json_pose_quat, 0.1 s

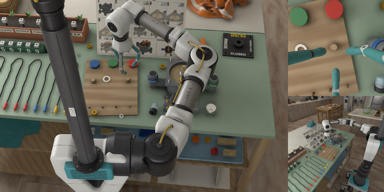R 604 -55 117, 6 -4 -100, -65 -76 0, 44, tips 0 -28 199, 25 14 199, -25 14 200. Base. Camera -456 -204 1411, 57 4 -82, 4 -100 -2
{"arm": {"position": [0.604, -0.055, 0.117], "rotation": [0.011, 0.937, -0.347, 0.036], "gripper": 0.044, "thumb": [0.000, -0.028, 0.199], "index": [0.025, 0.014, 0.199], "middle": [-0.025, 0.014, 0.200]}, "base": [0.000, 0.000, 0.000]}

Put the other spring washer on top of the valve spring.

{"arm": {"position": [0.610, 0.006, 0.081], "rotation": [0.005, 0.942, -0.335, 0.016], "index": [0.024, 0.013, 0.199], "middle": [-0.024, 0.014, 0.200]}}
